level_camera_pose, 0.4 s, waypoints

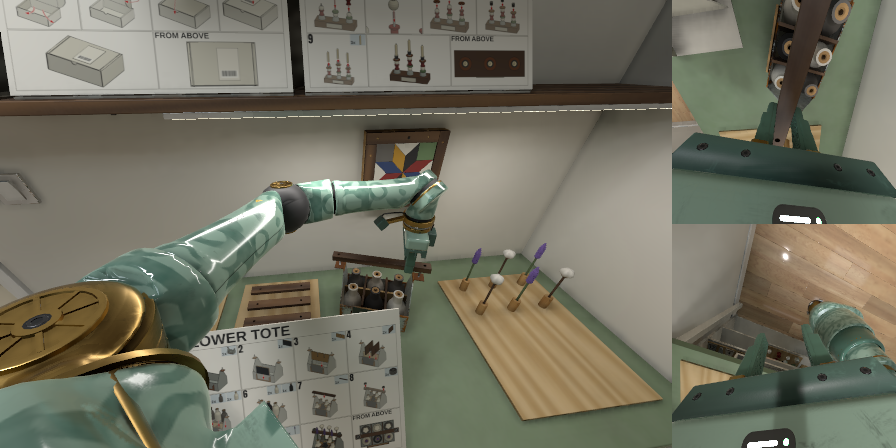R 517 424 -193, 2 100 -1, -73 1 -69, 48. L 188 431 450, 1 100 0, 20 0 98, 21. Base. Head 42 34. Camera 1464, 0 56 83, 100 0 0
R629606202502600499427501431048 L547608362501600500520500598021 B500500500 E500500

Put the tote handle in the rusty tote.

R629606202502600499427501431049 L547609365500600500521500598011
